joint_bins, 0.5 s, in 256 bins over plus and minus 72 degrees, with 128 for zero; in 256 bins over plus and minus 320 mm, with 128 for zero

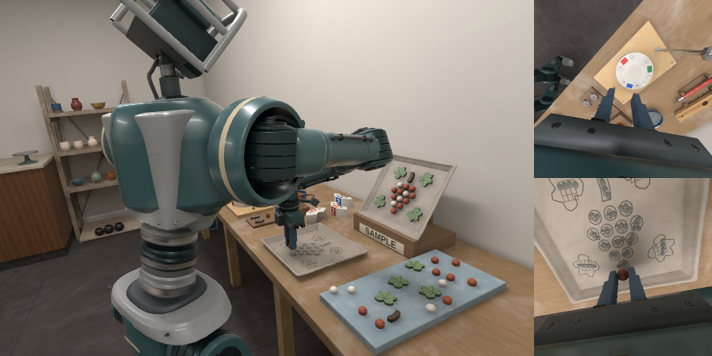R joints 82 10 -113 94 -100 66 -68, 382 10 44, 0 1 -100, -41 -91 0, 19. L joints 88 43 -84 40 86 -92 97, 591 460 222, 1 -1 -100, 99 17 1, 30. Torso joints 431. Base. Camera -326 -569 528, 70 66 -27, 66 -75 -8

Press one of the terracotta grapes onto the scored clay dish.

123 127 125 123 124 124 126 37 128 128 128 128 128 128 128 69 128 128 128 128
